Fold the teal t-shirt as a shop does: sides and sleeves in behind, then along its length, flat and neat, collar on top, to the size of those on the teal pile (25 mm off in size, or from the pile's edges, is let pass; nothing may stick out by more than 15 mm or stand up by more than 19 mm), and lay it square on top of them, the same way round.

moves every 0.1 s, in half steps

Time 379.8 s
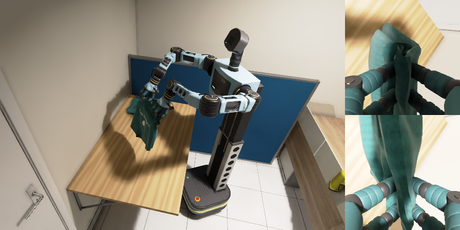C538 R467704548457587475425450457005t519491630i519513630m481513631r481493632e519653633 L491704507457587475424450458005t517511630i519490631m481490632r481510631e558643458

hold
hold
hold
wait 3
R508496505502498498500 L512496505502496498500
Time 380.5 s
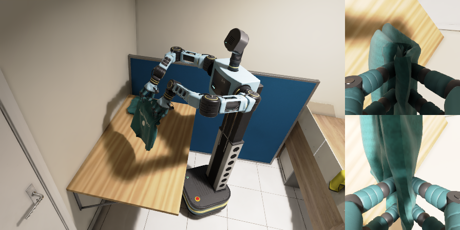C538 R467704548457587475424450457005t519491630i519513630m481513631r481493632e519653633 L491704507457587475424450458005t517511630i519490631m481490632r481510631e558643458

R511494509502494496500 L519494512504494496500
R517492515504492494500 L525492518504492494500
R519490518505490492500 L530490525505490492500
R520490520507490491500 L534490527505488490500
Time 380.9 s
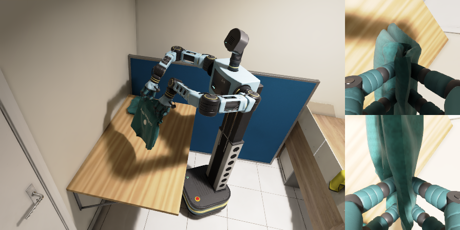C538 R470703551461589476425454453005t519491630i519513630m481513631r481493632e520652635 L495703510461589476425454453005t517511630i519490631m481490632r481510631e557643459

R520488522507488491500 L536488531507488491500
R520488524509488489500 L537488533509488491500
R522486524509486489500e507486509 L539488535509486489500
R524486526509486487500 L543486540509486489500
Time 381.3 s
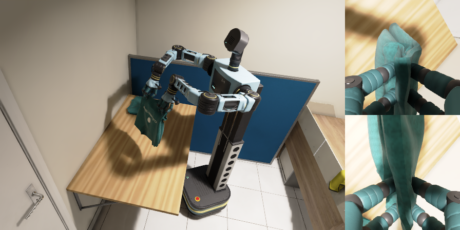C538 R473701555469592477426461446005t519491630i519512630m481513631r481493632e522651637 L501701516468592477426461446005t517511630i519490631m481490632r481510631e556642462

R526484526509486487500 L545486542509486487500
R526484528511484487500 L546484544511484487500
R526482530511484487500 L546484546511484487500
R528482530513482487500 L546482548511482487500
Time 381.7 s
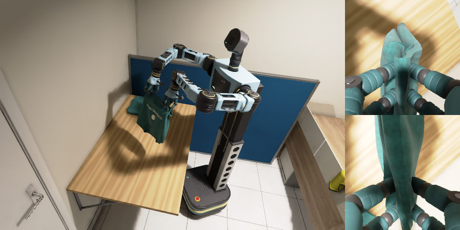C538 R477699560478595480428470437005t519491630i519512630m481513631r481493632e524649639 L508699524477595480428470437005t517511630i519490631m481490632r481510631e555642466

R528480530513482487500 L548482550513482487500
R527480532513482487500 L550480552513482485500
R527480534515482487500 L550480554515482485500
R527480534515482485500 L548480554515482485500
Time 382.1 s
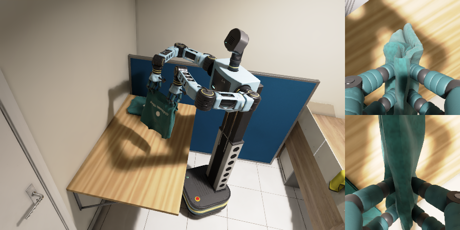C538 R481696567487598486434481428005t519491630i519512630m481512631r481493632e525648641 L516696534487598486433481428005t517511629i519490631m481490632r481510631e553643470

R529480533515482485500i500461471 L547480556515480487500
R529478533515482487500 L547480558515480487500
R529478535517482487500 L549480558517480487500
R527478534517480487500 L547478558517480487500
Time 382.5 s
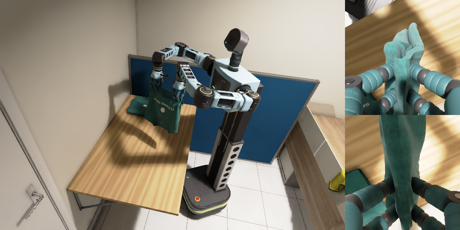C538 R486692573496600494441492420005t519491630i519512630m481512631r481493632e526647642 L524692544495600494441492420005t517510629i519490631m481490632r481509631e552643475

R527478534517480487500 L547478558517480489500
R527478532517480489500 L545478560517482489500
R527478532519482490500 L543478560517482489500
R527478532519482490500 L543478560519482490500
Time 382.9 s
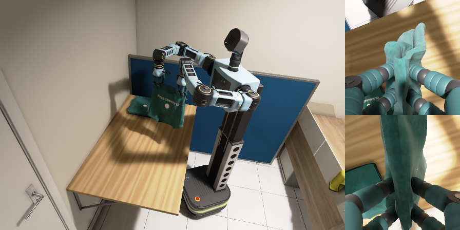C538 R490689579502600503450504414005t519491630i519512630m481512631r481493632e526646643 L531689555501600503450503413005t517510629i519489631m481490632r481509631e551643480

R525476532519482490500 L541478560519480490500
R525476532517480491500m500458468 L541478560519480492500
R526476530517482491500 L539478558517480491500
R526478530517482493500 L537478555517482493500
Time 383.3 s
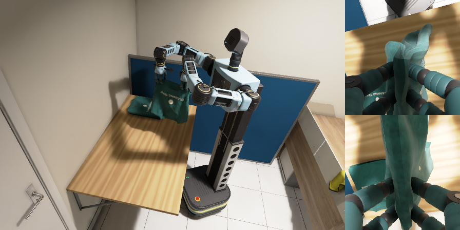C538 R494685585506599514460515410005t519491630i519512630m481512631r481493632e527645643 L538685566506599513460514409005t517510629i519489631m481490632r481509631e551644484

R526478530517482493500 L533478555517482493500t502473484
R524478528517482493500e502488500 L534478553517484493500
R522478526517484493500e504484502 L532478551517484493500
R520480524516484495500e506476502 L530480549514484495500
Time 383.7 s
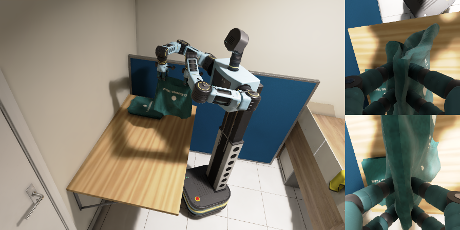C538 R497682591507597523470524408005t519491630i519512630m481512631r481492632e528643644 L543682576507597523470524408005t518510629i519489631m481490632r481509631e551644488

R520482522514486495500e510472505 L526482546514486495500t501473484
R520482522514486495500e512468505 L525482542514486497500
R518482522512488495500e514466505 L523482540514486497500
R516482519512488497500e514464503 L523484536512488497500
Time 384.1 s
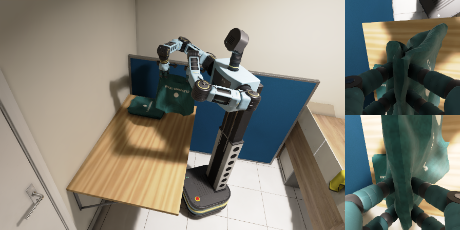C538 R500679595508595531478532408005t519491630i519512630m481512631r481492632e530638645 L546679584507595531478531408005t517510629i519489631m481490632r481509631e551643492

R517484517510490497500e514468503 L521484534512490497500e503490514
R515486515508490499500e512474503 L518486530510490497500e505482510
R513488513508492499500e510478503 L516488525508492499500e505478508
L511492515506494499500e504484504
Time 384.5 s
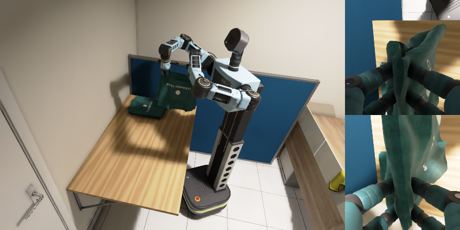C538 R502677598507593536483537409005t520491630i519512629m481512631r481492632e532633646 L549677589507593536483536408005t517510629i519489632m481490632r481509630e551641494

R506494502 L507496507e502492502
hold
Lr500460468
hold
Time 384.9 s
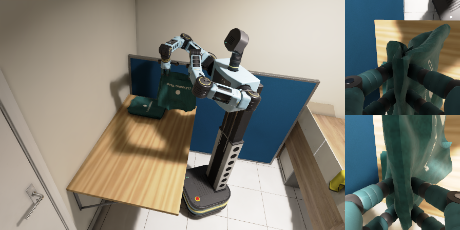C538 R502677598507593537483538409005t520491630i519512629m481512631r481492632e533633646 L549676590507593537483537409005t517510629i519489632m481490632r481509630e552640494

hold
hold
hold
R506498497
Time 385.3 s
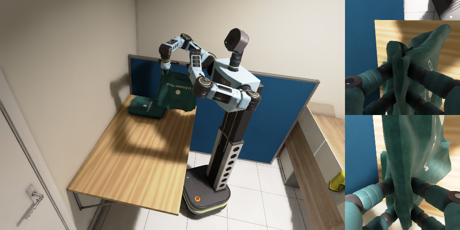C538 R502677598507593537483538409005t520491630i519512629m481512631r481492632e533633646 L549676590507593537483537409005t517510629i519489632m481490632r481509630e552640494

L504498496
hold
hold
hold
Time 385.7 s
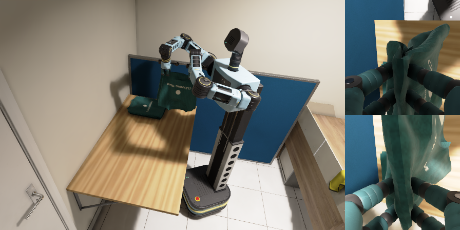C538 R502677598507593537483538409005t520491630i519512629m481512631r481492632e533633646 L549676589507593537483537409005t517510629i519489632m481490632r481509630e552640494

hold
R504502498 L504502498
R504510498e500508500 L504510498e500514502
R504520498e500520498 L504522498e500526502
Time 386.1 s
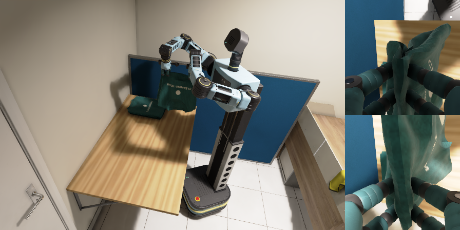C538 R502678598507593537483538409005t520491630i519512629m481512631r481492632e533633646 L549678589507593537483537409005t517510629i519489632m481490632r481509630e552640494

R502532498e500534498 L504534498e500538502
R502542498e498546498 L502544498e500548502
R502554498e498554500 L502554498e500554502
R504564498e498558500 L502564498e498560500
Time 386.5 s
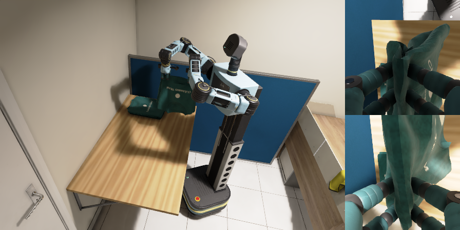C538 R502686598507593537483538409005t520491630i519512629m481512631r481492632e533640646 L549686589507593537483537409005t517510629i519489632m481490632r481509630e552647494

R504560498e498556500 L504560498e500558500
R504558498e498556500 L504558498e500558500
R504552498e498554500 L504554498e500556502
R504550498e500552500 L504550498e500552502
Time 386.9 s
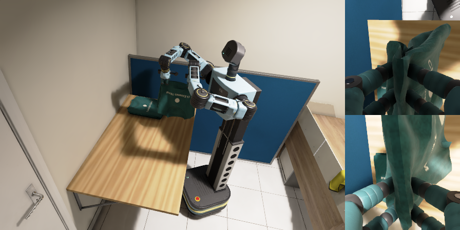C538 R502696598507593537483538409005t520491630i519512629m481512631r481492632e532649646 L549696590507593537483537409005t517510629i519489632m481490632r481509630e551657494

R504548498e500552500 L504550498e500552502
R504548498e500552498 L502548498e500552502
R504550498e498554498 L502550498e500554502
R502548498e498552498 L502548498e500552502
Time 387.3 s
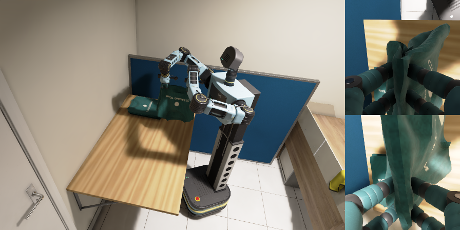C538 R502705598507593537483538409005t520491630i519512629m481512631r481492632e533658646 L549705590507593537483537409005t517510629i519489632m481490632r481509630e551666494

R502550498e498552500 L504552498e500552500
R502548498e500550500 L504550498e500552500
R504550498e500552500 L504552496e500554500
R504552498e500554500 L502552496e500554500
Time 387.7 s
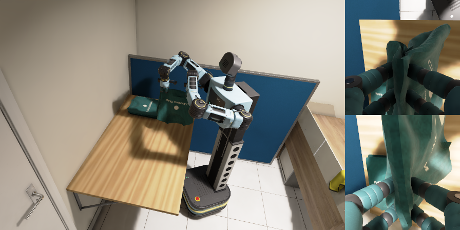C538 R502714598507593537483538409005t520491630i519512629m481512631r481492632e533667646 L549714589507593537483537409005t517510629i519489632m481490632r481509630e551675494

R504552498e498554500 L502552498e500554502
R504548498e498550500 L502548498e500550502
R502542498e500546498 L504542498e500548502
R502546498e500548498 L504548498e500550502
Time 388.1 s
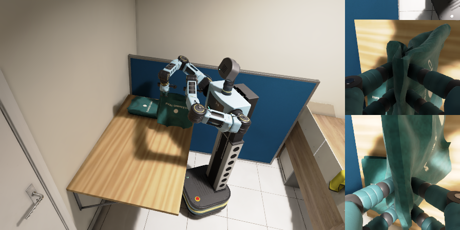C538 R502722598507593537483538409005t520491630i519512629m481512631r481492632e532676646 L549722589507593537483537409005t517510629i519489632m481490632r481509630e551684494

R504548498e500552498 L504550498e500554502
R504552498e498556500 L504554498e500556502
R504550498e498552500 L502550498e500552502
R502548498e498548500 L502546498e500548502
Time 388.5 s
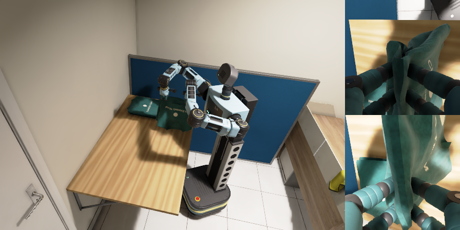C538 R502731598507593537483538409005t520491630i519512629m481512631r481492632e532685646 L549731589507593537483537409005t517510629i519489632m481490632r481509630e551693494

R502540498e500544498 L502540498e500544502
R502532498e500542498 L504532498e502542502
R504520498e500530498 L504520498e502530502
Le500520502
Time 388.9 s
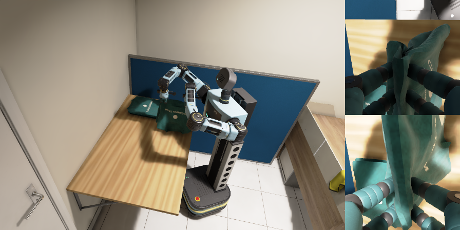C538 R502737598507593537483538409005t520491630i519512629m481512631r481492632e533692646 L549737589507593537483537409005t517510629i519489632m481490632r481509630e552700494

hold
hold
hold
hold
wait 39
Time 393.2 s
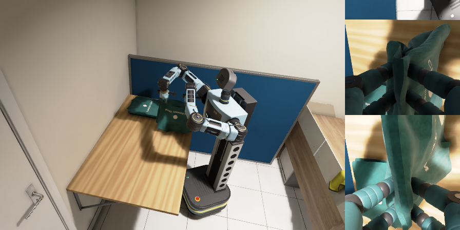C538 R502737598507593537483538409005t520491630i519512629m481512631r481492632e533693646 L549737589507593537483537409005t517510629i519489632m481490632r481509630e551701494

R501504494 L502508494
R499512488500498498500 L501516488
R498522482 L500524482
R498526476 L498526476
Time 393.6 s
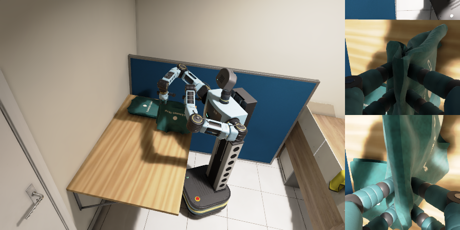C538 R502740596507593537484538409005t520491630i519512629m481512631r481492632e532692644 L549740588507593537483537409005t517510629i519489632m481490632r481509630e551702493

R498526472500500500500 L496526472
R497524468 L497524468
R495520461 L497522462
R494518457 L496518457
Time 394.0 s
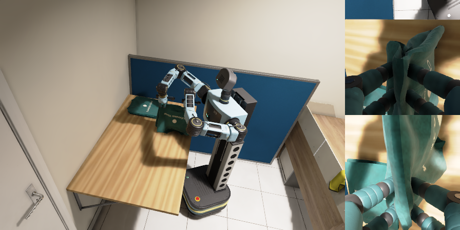C538 R501744591507593537484538409005t520491630i519512629m481512631r481492632e528692641 L548744582507593537483538409005t517510629i519489632m481490632r481509630e551704487

R494514451 L492516451
R492512447498500500500 L491512445498498500500
R491510441 L491512441
R491510439 L491510439
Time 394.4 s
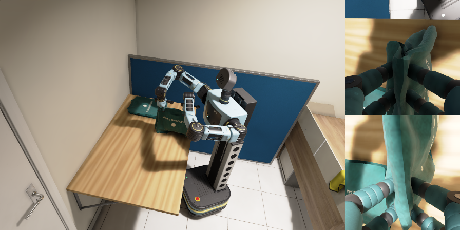C538 R499746582508593537483537409005t520491630i519512629m481512631r481492632e524691633 L546747573506593536484537408005t517510629i519489632m481490632r481509630e551706479

R491512439498498502500e476490448 L491512439498500500500
R493514439e478492448 L491514439
R493516441496498502500e480494448 L493518439496500500500
R493518441 L493520441
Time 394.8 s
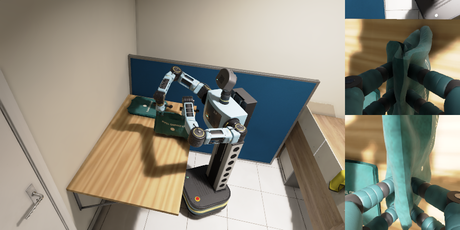C538 R497749571507593535484536408005t520491630i519512629m481512631r481492632e520689624 L544749563506593535483536408005t517510629i519489632m481490632r481509630e553708470

R493522443 L493522441
R493524443498500502500 L493524443498500500500
R493524445 L493524445
R492526447 L492524449
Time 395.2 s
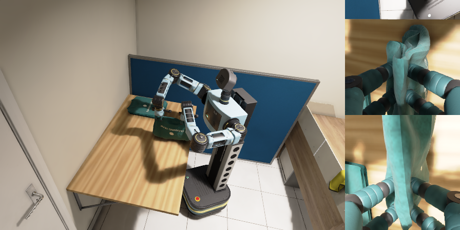C538 R495753562507594534483535408005t520491630i519512629m481512631r481492632e517690615 L543754553506594534483535408005t517510629i519489632m481490632r481509630e556711461

R494526451 L494526451498498500500
R494526453 L494528453
R496526457 L496528457
R495526461 L495526461
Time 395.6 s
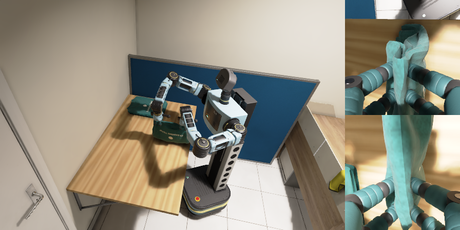C538 R494758554507594534483535408005t520491630i519512629m481512631r481492632e514692607 L541758545506594534484534407005t517510629i519489632m481490632r481509630e559713455

R497526466 L497526466
R497524470 L497526470
R498522474 L498522474
R498518480 L498518480
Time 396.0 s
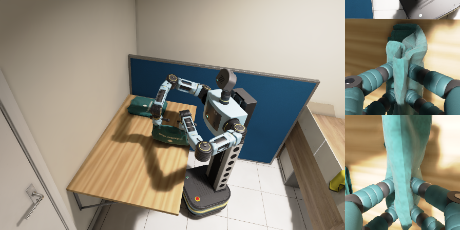C538 R493763549506594534483535408005t520491630i519512629m481512631r481492632e513695602 L540763540506594534484534407005t517510629i519489632m481490632r481509630e562716450

R501512488 L501512486
R502504494
R502500498498500500500e500496496 L502500498
R502498500
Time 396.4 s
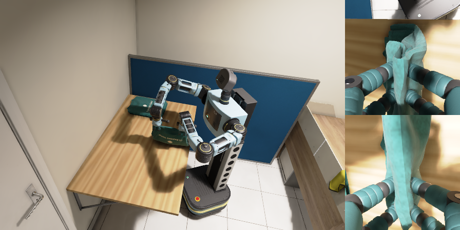C538 R493764547507594534483534408005t520491630i519512629m481512631r481492632e513696600 L540764539506594534484534407005t517510629i519489632m481490632r481509630e563716449

hold
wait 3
R502498502 L500500500
hold
hold
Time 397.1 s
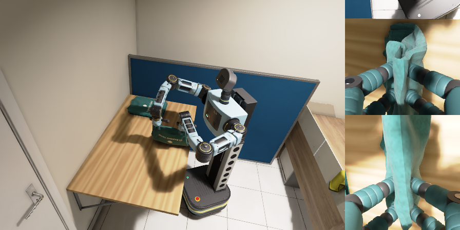C538 R493764548507594533483534407005t520491630i519512629m481512631r481492632e513695600 L540764539506594533484534407005t517510629i519489632m481490632r481509630e563716449

hold
L502498500
B503506500
B510518500
R500500496 B518532500
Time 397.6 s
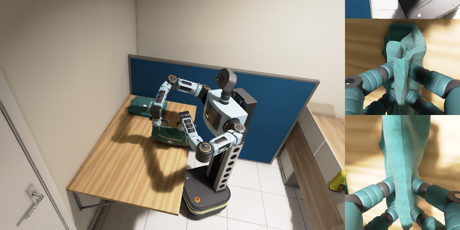C538 R492764546507594533483533407005t520491630i519512629m481512631r481492632e512695597 L539764537506594533483533407005t517510629i519489632m481490632r481509630e562716446

B524542501
B526547501
B525546501
B521538500
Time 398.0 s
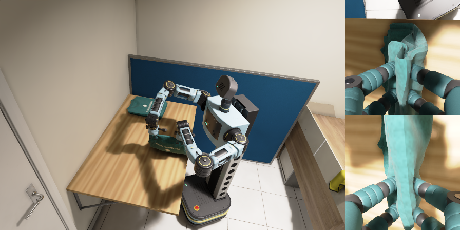C538 R488764522507594534483534408005t520491630i519512629m481512631r481492632e509695575 L535764513506594534484535408005t517510629i519489632m481490632r481509630e559716424

R505496510 B515525500
B506511500
hold
hold
